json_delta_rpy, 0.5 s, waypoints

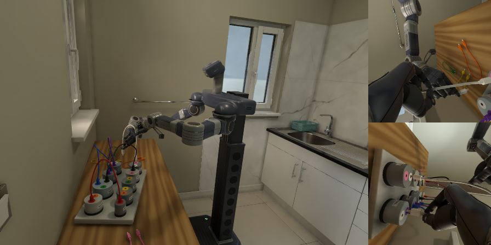R 602 -83 994, 68 48 -56, -49 86 13, 0, tips 15 36 125, 17 52 126, 7 44 68, -10 41 61, -22 40 55. L 530 -48 1088, 72 -33 -61, 42 91 1, 0, tips 17 -39 108, 19 -54 109, 7 -45 62, -10 -43 56, -22 -42 51. Base. Camera 611 1181 1504, -29 -92 -26, -96 28 6

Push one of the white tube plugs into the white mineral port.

{"right": {"position": {"x": 44.2, "y": 35.1, "z": -12.7}, "rotation": {"roll": 0.1, "pitch": -0.7, "yaw": -0.7}, "thumb": {"thumb_x": 0.2, "thumb_y": 10.2, "thumb_z": -3.2}, "index": {"index_x": 1.7, "index_y": -10.7, "index_z": -3.9}, "middle": {"middle_x": 0.0, "middle_y": 0.0, "middle_z": 0.2}, "ring": {"ring_x": -0.1, "ring_y": 0.2, "ring_z": 0.1}, "little": {"little_x": 0.3, "little_y": -0.3, "little_z": 0.3}}, "left": {"position": {"x": 30.5, "y": 53.0, "z": -34.6}, "rotation": {"roll": -4.6, "pitch": -8.5, "yaw": 4.8}, "thumb": {"thumb_x": 2.0, "thumb_y": -15.0, "thumb_z": -10.0}, "index": {"index_x": 3.0, "index_y": 14.0, "index_z": -10.0}, "middle": {"middle_x": 0.0, "middle_y": -0.7, "middle_z": -0.4}, "ring": {"ring_x": -0.5, "ring_y": 0.4, "ring_z": -0.3}, "little": {"little_x": -0.3, "little_y": 0.2, "little_z": 0.1}}}
